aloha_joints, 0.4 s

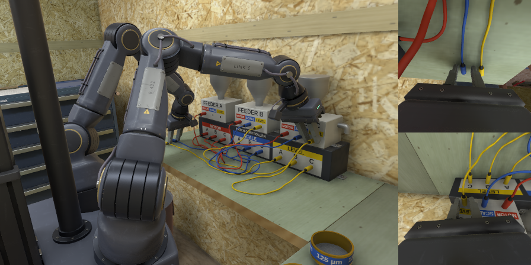R joints 127 -59 91 88 50 53 -40, 589 -243 905, 43 -15 -89, -2 98 -17, 22. L joints -30 38 -42 99 -27 50 104, 474 325 795, -1 42 -91, -100 -3 0, 31. Torso joints 369. Base. Camera -126 -678 1180, 56 77 -30, 80 -60 -5
[-0.517, 0.671, -0.733, 1.726, -0.465, 0.876, 1.819, 0.28, 2.212, -1.027, 1.585, 1.535, 0.877, 0.921, -0.692, 0.20, 0.369, 0.000, 0.000, 0.000]

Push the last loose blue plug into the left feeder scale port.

[-0.518, 0.667, -0.735, 1.734, -0.467, 0.865, 1.823, 0.00, 2.211, -1.027, 1.585, 1.535, 0.877, 0.922, -0.691, 0.20, 0.369, 0.000, 0.000, 0.000]
